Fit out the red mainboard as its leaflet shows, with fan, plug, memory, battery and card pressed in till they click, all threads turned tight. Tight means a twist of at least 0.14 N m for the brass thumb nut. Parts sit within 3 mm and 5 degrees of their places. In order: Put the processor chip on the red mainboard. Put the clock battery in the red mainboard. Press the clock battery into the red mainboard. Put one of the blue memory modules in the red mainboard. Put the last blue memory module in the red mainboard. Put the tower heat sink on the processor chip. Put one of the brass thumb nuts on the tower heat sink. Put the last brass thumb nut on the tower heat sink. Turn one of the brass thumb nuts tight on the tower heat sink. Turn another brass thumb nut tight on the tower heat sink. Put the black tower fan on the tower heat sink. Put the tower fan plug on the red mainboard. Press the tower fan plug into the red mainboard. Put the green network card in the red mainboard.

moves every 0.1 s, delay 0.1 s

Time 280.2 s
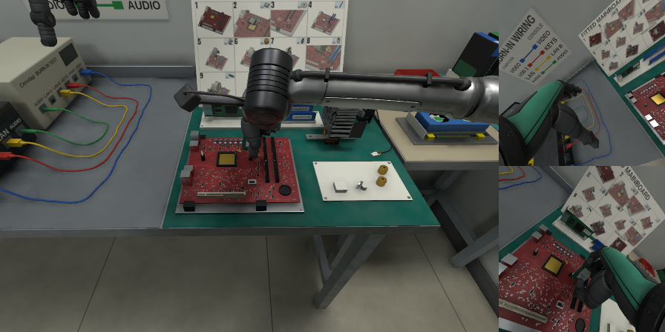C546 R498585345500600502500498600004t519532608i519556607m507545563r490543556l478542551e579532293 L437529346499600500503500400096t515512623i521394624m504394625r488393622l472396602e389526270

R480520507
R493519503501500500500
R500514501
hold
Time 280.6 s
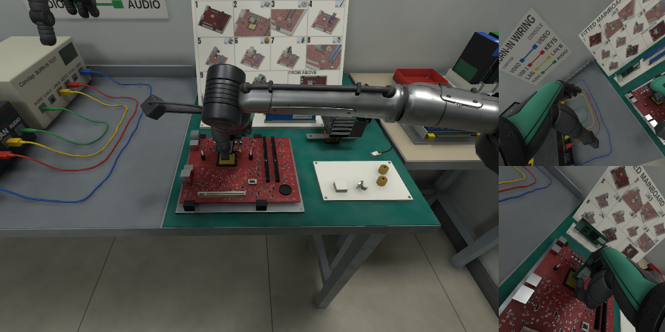C546 R487592348500600503499497600004t519532607i518557608m507545563r490543556l478542551e569535296 L437529346499600500503500400096t515512623i521394624m504394625r488393622l472396602e389526270

hold
hold
R500500499503502494500
R500500497506503488500
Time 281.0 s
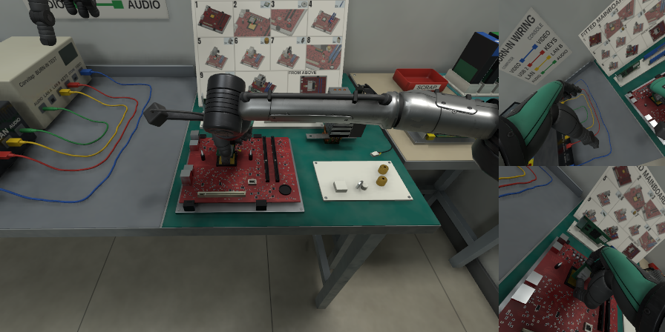C546 R488594348500600503499497600004t519532607i518557608m507545563r490543556l478542551e569536296 L437529346499600500503500400096t515512623i521394624m504394625r487393622l472396602e389526270

R499499496507504485500
R499499496507505484500
R499500496507505484500e471493502
R500500497507504485500e472493501
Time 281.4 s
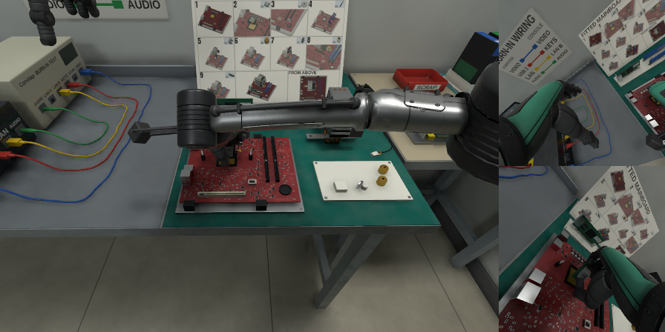C546 R488594347520597512503488599004t519532607i518557608m507545563r490543556l478542551e560534298 L437529346499600500503500400096t515512623i521394624m504394625r488393622l472396602e389526270

R500499497506503487500
R500499497504503490500
hold
R500500500501501498500
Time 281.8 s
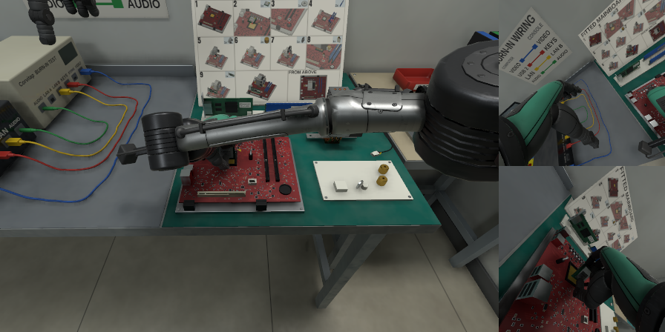C546 R489594346539590518505479598004t519532607i518557608m507545563r490543556l478542551e550532298 L437528346499600500503500400096t515512623i521394624m504394625r488393622l472396602e389526270

R500500500
hold
hold
R500502499499500499500
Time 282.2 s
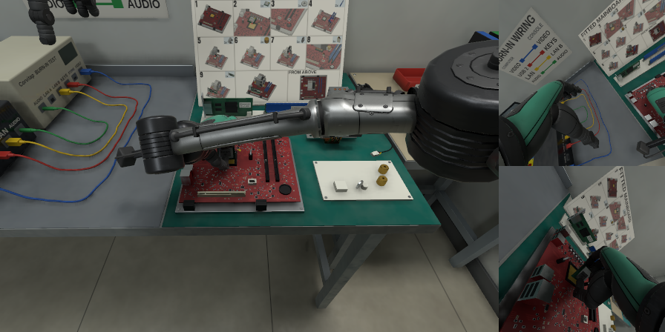C546 R489594346541589518505478597004t519532607i518557608m507545563r490543556l478542551e549532298 L437528346499600500503500400096t515512623i521394624m504394625r488393622l472396602e389526270

R500504498499501498500
R500504498
R499503499
R498502498
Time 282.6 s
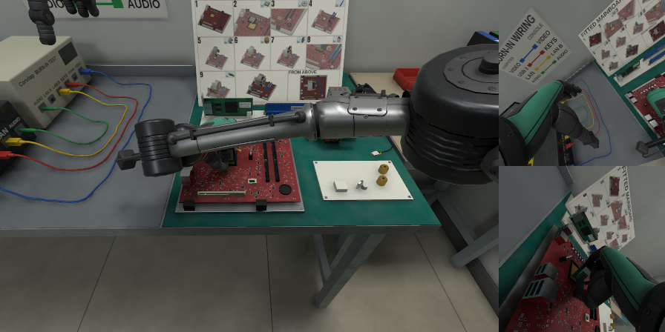C546 R489595346543589517506479598004t519532607i518557608m507545563r490543556l478542551e548533298 L437528346499600500503500400096t515512623i521394624m504394625r488393622l472396602e389526270

R498500497
R498499497
R498500497
R498501498500499503500
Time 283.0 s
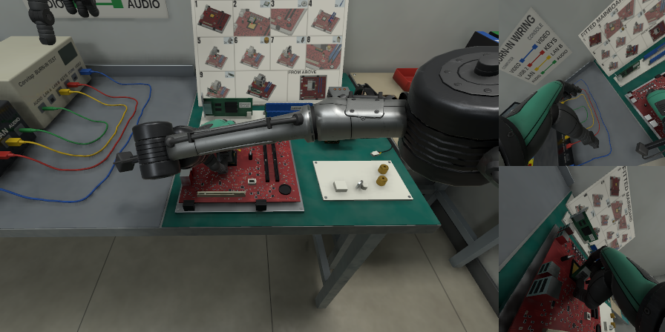C546 R488595345543589517506478597004t518532607i518557608m507545563r490543556l478542551e547534298 L437528346499600500503500400096t515512623i521394624m504394625r487393622l472396602e389526270

R499501498499499506500
R500501499499500506500
R501502500500500504500
hold
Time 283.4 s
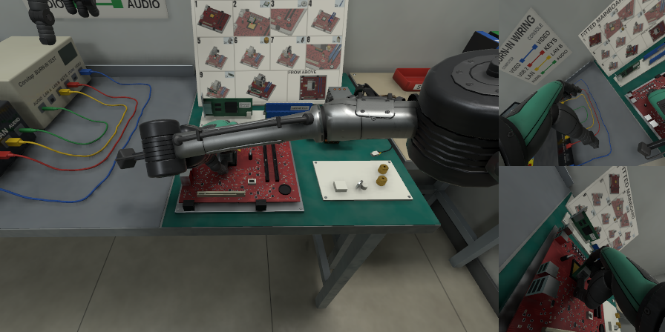C546 R488596345537592517507479598004t518533606i518558609m507545563r490543556l478542551e550534298 L437528346499600500503500400096t515512623i521394624m504394625r488393622l472396602e389526270

hold
hold
hold
R500499498t499502498i501496498
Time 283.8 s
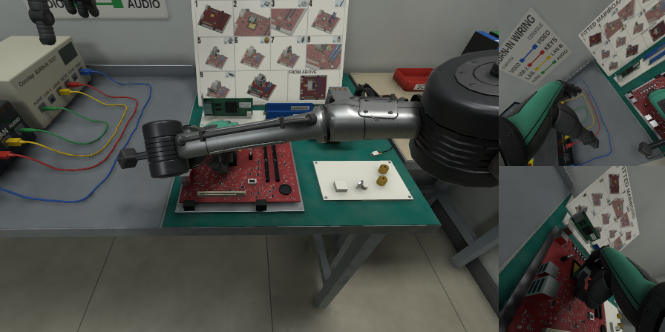C546 R488596345536592517507479598003t518533606i518558609m507545563r490543556l478542551e550534298 L437528346499600500503500400096t515512623i521394624m504394625r488393622l472396602e389526270

Rt499501499i500498499
R499498498t500499501i500501500
R500498498t500498501
R500498498t501497500i500502499m500500501
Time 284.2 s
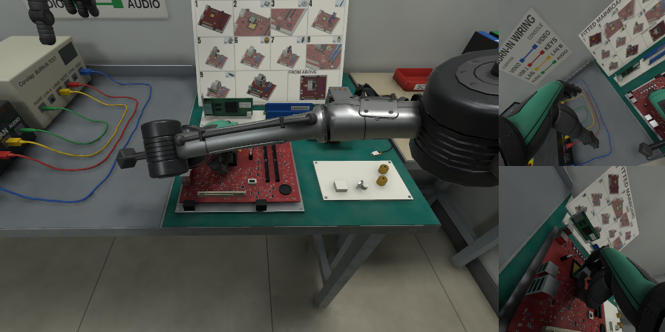C546 R488596345536592517507479598004t517533606i518559609m507545563r490543556l478542551e551534298 L437528346499600500503500400096t515512623i521394624m504394625r488393622l472396602e389526270

R500497499t500496500i500502499
R500497499t500494501i499506499m500500502r500499501l500499501
R501497499t499490500i499512499m500499506r500499504l501499504
R501497499t499492500i499510499m500500506l500499503
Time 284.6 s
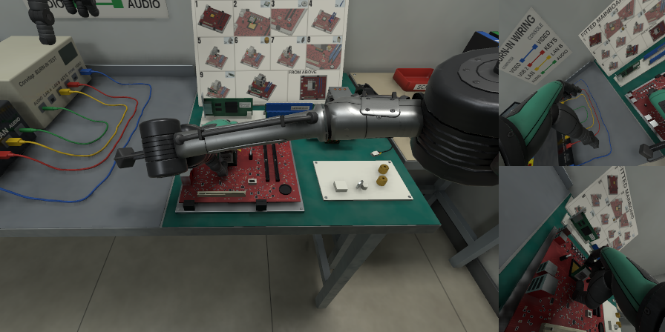C546 R488595344536592517507479598013t518527607i517564608m507545565r490542557l478541552e551534298 L437528346499600500503500400096t515512623i521394624m504394625r488393622l472396602e389526270

R500498499t499496500m500500506r500499507l501499505
R500499499m500499505
R500499499r500499504l501499504
Rr500500502l500500502
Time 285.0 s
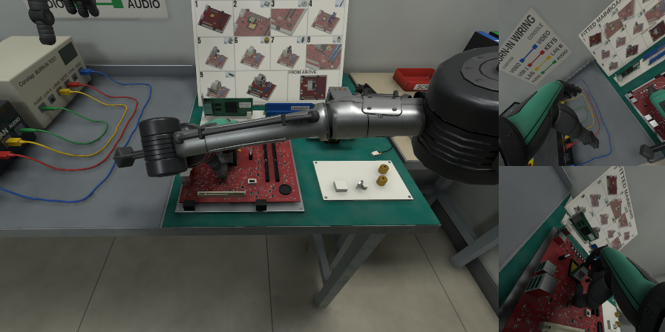C546 R488594344536592517507479598022t516521607i517573607m507544573r490541564l479539557e551533298 L437528346499600500503500400096t515512623i521394624m504394625r488393622l472396602e389526270

Rl500500502
Rm500500501
R500500502498500500500
R500500504496500500500
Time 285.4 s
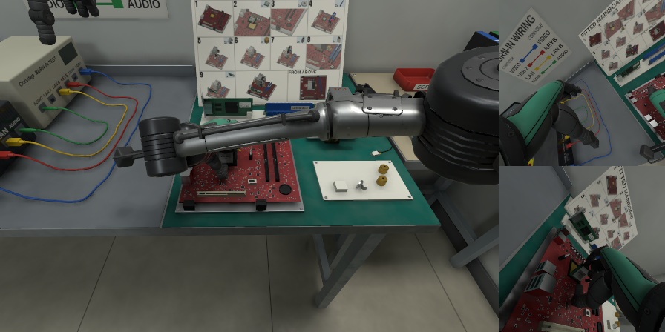C546 R488594344536592517507479598022t516521607i517573607m507543574r490541566l479539560e551533298 L437528346499600500503500400096t515512623i521394624m504394625r488393622l472396602e389526270

R500502504494500500500
R500503504493500501500
R500503504492500500500
R500503504492500500500e498499499
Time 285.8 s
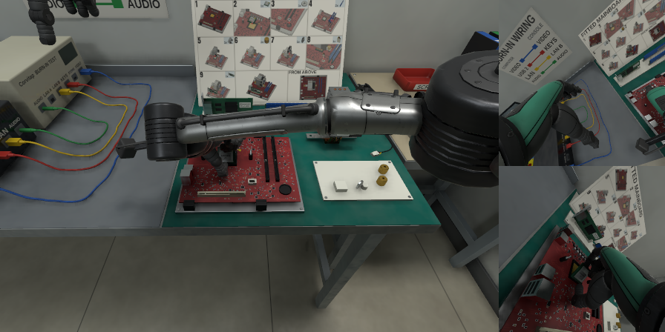C546 R488595345536593508507489599022t516521607i517573607m507543574r490541566l479539560e551534298 L437528346499600500503500400096t515512623i521394624m504394625r488393622l472396602e389526270

R499503503492500500500
R500502503493500500500
R500503502
R500502502499500500500
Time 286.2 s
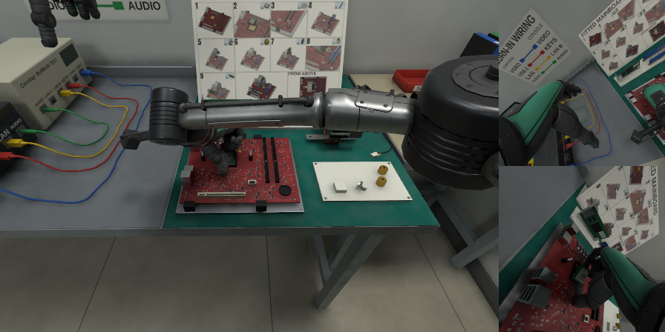C546 R488597347536593498507500600022t516521607i517573607m507543574r490541566l479539560e549535298 L437529346499600500503500400096t515512623i521394624m504394625r487393622l472396602e389527270

R500501502
R500499502
R500499502
hold
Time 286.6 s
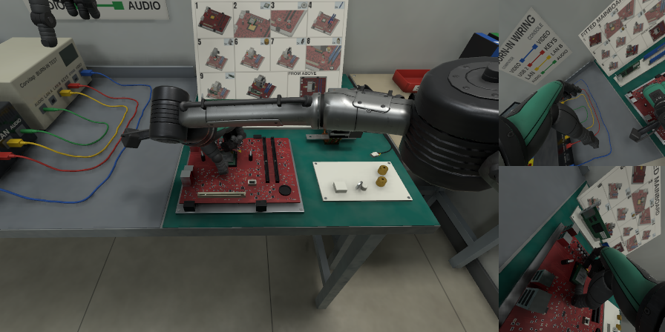C546 R488597348536593497507500600022t516521607i517573607m507543574r490541566l479539560e549535298 L437529346499600500503500400096t515512623i521394624m504394625r488393622l472396602e389527270

R500499502t500501499
R500499503
hold
Rt501502498
Rt501503498
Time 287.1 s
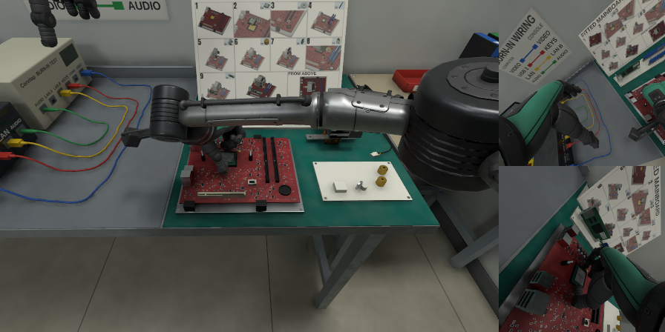C546 R488597348536593498507500600023t516520607i517573607m507543574r490541566l479539560e549536298 L437529346499600500503500400096t515512623i521394624m504394625r488393622l472396602e389527271

hold
R501496502t501502499i500498501
R501482501t500505498i500497499m500500499l500500499
R505468499499502500500t501514496i502488495m500500497r500500498l500500498
R520470495498507498500t502523492i504480490r500500497l501500497e512484500
R537480493498513496500t500498502i499502502m500500501r500500501l500500501e519488500
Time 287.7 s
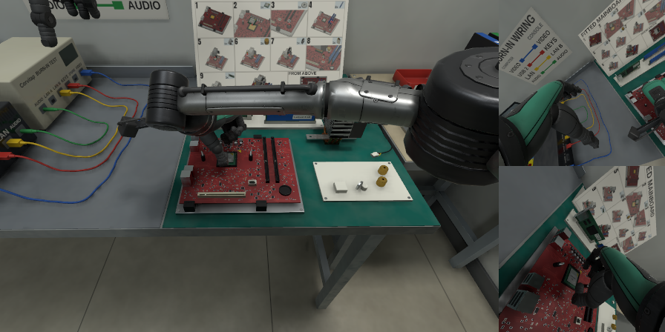C546 R490589348536593496509501600009t517529604i518564604m507543572r490541565l478539558e552531298 L437529346499600500503500400096t515512623i521394624m504394625r488393622l472396602e389527270

R550491493497517496500t500491503e525494500
R558498493496519495500t499487504l500500502e529491498
R561500493495520494500e527479495
R562500492495521494500i500501500e523469492
